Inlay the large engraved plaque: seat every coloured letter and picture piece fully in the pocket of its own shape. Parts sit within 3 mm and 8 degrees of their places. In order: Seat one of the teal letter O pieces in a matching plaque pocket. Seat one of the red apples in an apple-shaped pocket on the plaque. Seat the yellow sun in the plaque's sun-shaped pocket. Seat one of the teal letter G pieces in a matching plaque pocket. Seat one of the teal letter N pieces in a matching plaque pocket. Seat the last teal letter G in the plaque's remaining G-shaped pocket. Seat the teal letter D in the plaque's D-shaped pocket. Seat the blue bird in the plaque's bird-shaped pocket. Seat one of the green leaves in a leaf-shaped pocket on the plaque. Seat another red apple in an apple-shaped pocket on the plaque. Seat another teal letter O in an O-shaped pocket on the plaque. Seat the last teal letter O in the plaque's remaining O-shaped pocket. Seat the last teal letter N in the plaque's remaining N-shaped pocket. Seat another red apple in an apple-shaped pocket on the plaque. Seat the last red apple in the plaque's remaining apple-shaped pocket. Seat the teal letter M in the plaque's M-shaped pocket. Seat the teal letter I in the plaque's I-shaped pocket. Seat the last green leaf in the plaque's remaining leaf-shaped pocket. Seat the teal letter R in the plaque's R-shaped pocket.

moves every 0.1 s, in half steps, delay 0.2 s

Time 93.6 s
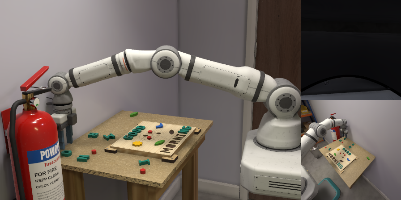C517 R420638570498600500537500593046e512561561

R499504498509568511500
R499514498511566510500
R502524499510556509500
R500532500507534506500
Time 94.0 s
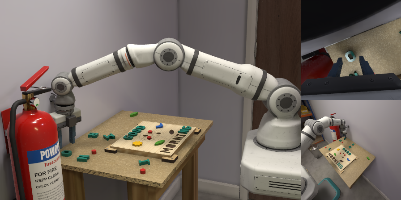C517 R420638570492599509575500567046e514556558

R500534500
R500522500
R502506499500500500500
hold
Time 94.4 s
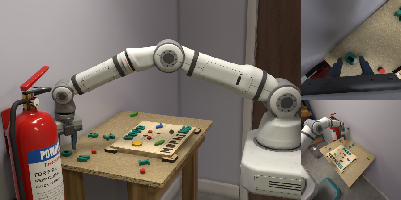C517 R420644570492599515587500550046e513558557

hold
R498498501500500500460
R500498500500500500460
R500500500500500500460
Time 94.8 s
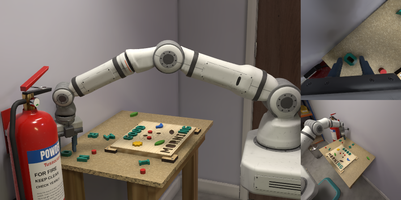C517 R420645570492599515587500550046e513558556

R502500499500500500465
R500496500
R503480501
R509462501
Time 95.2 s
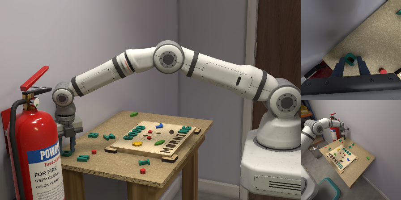C517 R420644570492599515587500550034e513558556

R539448500500502500500
R572448501500504500500
R600464500500504500500
R614484501500506500500
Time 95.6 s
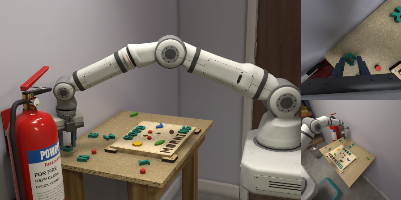C517 R425637570492599515587500549034e519545556

R618498501499506498500
R618498501499506498500
R618498501499506498500
R618500501499506498500
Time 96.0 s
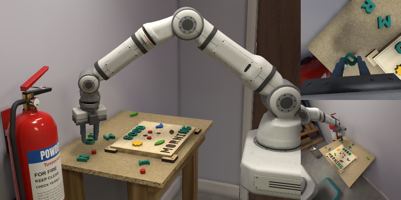C517 R448634570492598515589501545034e533526556

R616500502499506498500
R616498502499506498500
R618498501499508498500
R618498501
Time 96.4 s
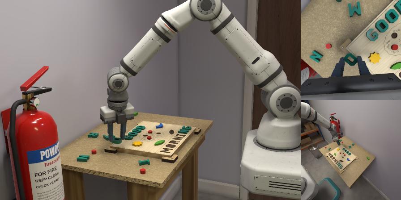C517 R469634570492599515591501542034e544516556

R616498502501506497500
R616500502502506499500
R614506501500506500500
R602512499499506498500
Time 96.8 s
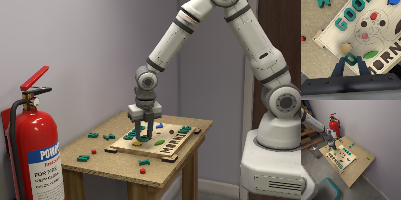C517 R493634571493599516592500538034e558507556

R567522499499504498500
R533528501
R512520502
hold
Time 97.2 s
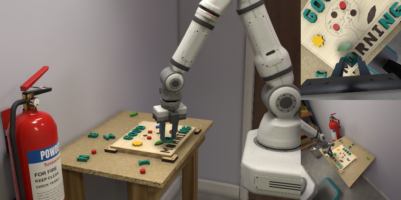C517 R514637570494599516594500534034e568503556

hold
hold
hold
hold
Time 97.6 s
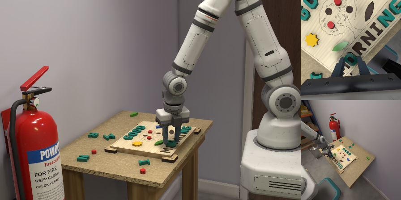C517 R515639571494599516594500534034e567503556

R500500500
R501502502
R501506502
R501510502
R500512500
R500510500
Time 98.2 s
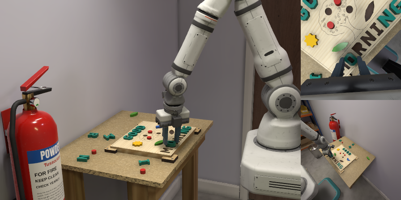C517 R515640571494599516594500534034e566503556

R500508500
hold
hold
R500500500
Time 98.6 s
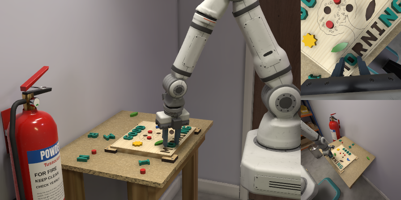C517 R515641571494598516594500534034e565504557

hold
hold
hold
R500500500500500500510
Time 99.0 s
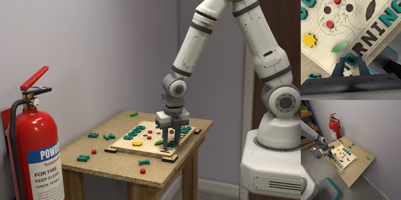C517 R515641571494599516594500534034e565504557

R500500500500500500506
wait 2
R500498500
R500484500
R493468499500498500500
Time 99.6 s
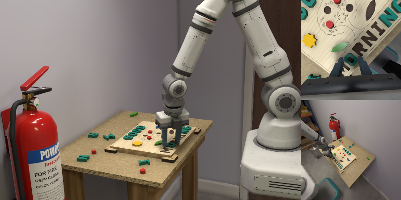C517 R515641571494599516594500534040e565504557

R460460493497486499500
R425462489497474497500
R404478485494466496500
R396494482494462496500
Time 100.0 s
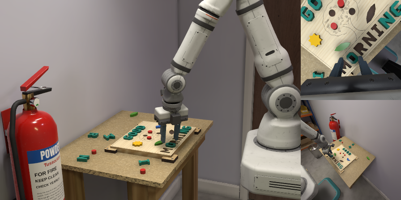C517 R512636570493599515593500538040e568502556

R394502482495462498500
R392502481495462498500
R394500482496462495500
R394500482496462495500
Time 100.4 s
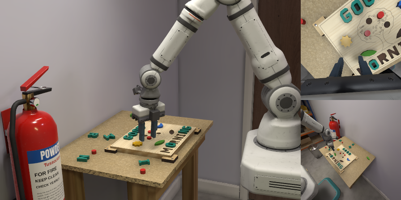C517 R488633567493599509578500563040e554509556

R394502482496462495500
R394502482496462495500
R394502482496462495500
R394502481497462497500
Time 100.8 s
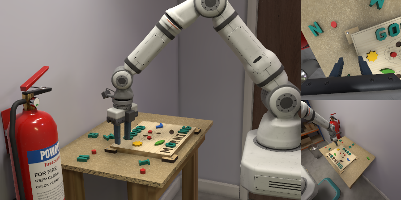C517 R466633563496600504558500582040e540520556

R396506482497462497500
R406512484498466494500
R432520488498476496500
R460524493499486498500
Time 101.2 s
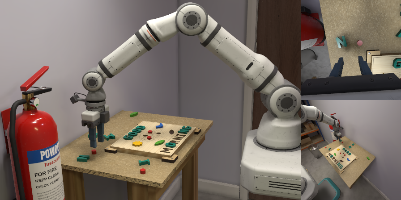C517 R445634559499600500533500594040e526535555

R484516498
R496506500501498502500
hold
hold
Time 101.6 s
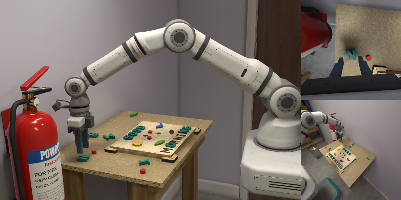C517 R437638558501600499524500597040e521542555

hold
hold
R500512500
R501526502
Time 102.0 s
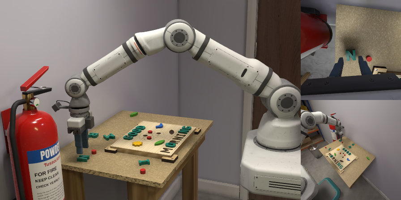C517 R437638558500600500524500597040e521541555

R501536502
R500534500
R500520500
R500506500
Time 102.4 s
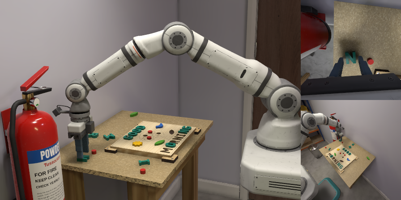C517 R437644558500600500524500597040e519544555

hold
hold
R500500500500500500460
hold
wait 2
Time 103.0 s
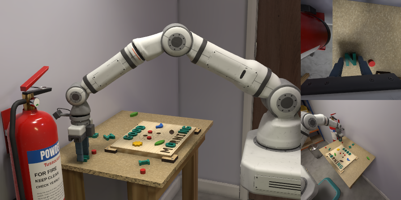C517 R437645558500600500524500597040e519545555

hold
hold
R500496500
R502482499
R507464501
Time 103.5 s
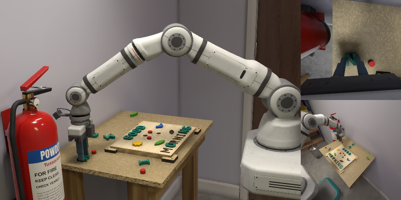C517 R437645558500600500524500597028e519545555

R531450511500502500500
R560448522500504500500
R588462532500506500500
R603482536499506498500
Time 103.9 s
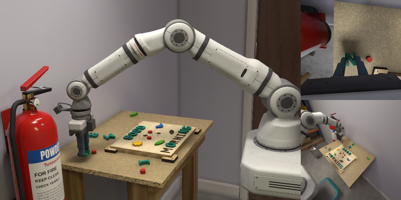C517 R439639559500600500525500597028e522540555

R607496536499506498500
R606498539499508498500
R608498538500508500500
R608498538500508500500
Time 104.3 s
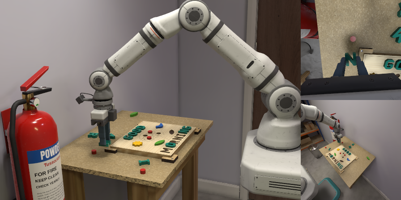C517 R462634567500600499529501596028e538521560

R608500538501506497500
R607500536501506497500
R605498537500506500500
R608498538500508500500
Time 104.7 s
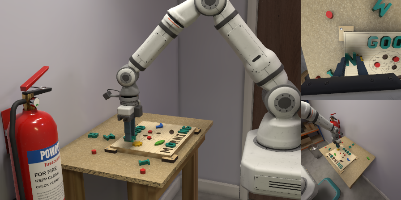C517 R481634574500600499534501594028e548514562

R608498538501508497500
R605500537501506497500
R601504537500506500500
R595510533500506500500
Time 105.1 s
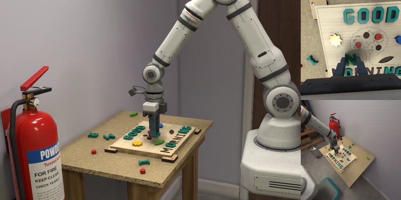C517 R503634581500600499539501592028e562506565

R567520523
R533526512501502497500
R511520504
hold
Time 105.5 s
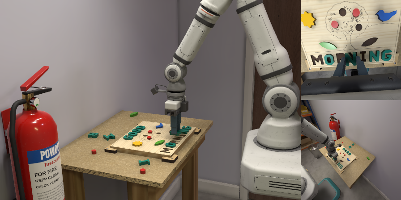C517 R522637588499600499542501591028e571502567

hold
hold
hold
R499502498
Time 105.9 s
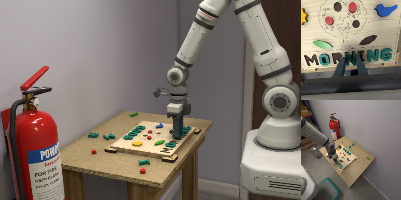C517 R523639588500600500543500590028e569503568

R500504496500498500500
R501508497
R500510500
R500510500
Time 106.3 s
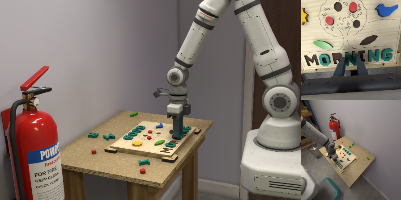C517 R523640588500600500542500591028e569503568

R500510500
R500500500
hold
hold
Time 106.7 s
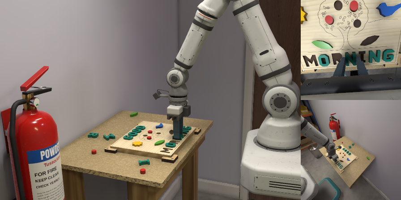C517 R523641588501600500542500591028e568504569

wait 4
R500500500
R497500499
hold
hold
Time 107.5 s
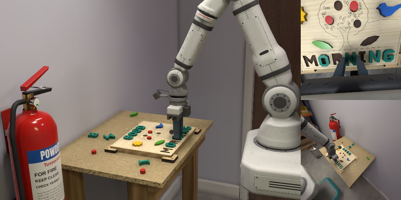C517 R523641588500600500542500591028e568504569

R500502500
R500504500
R500506500
R500506500
hold
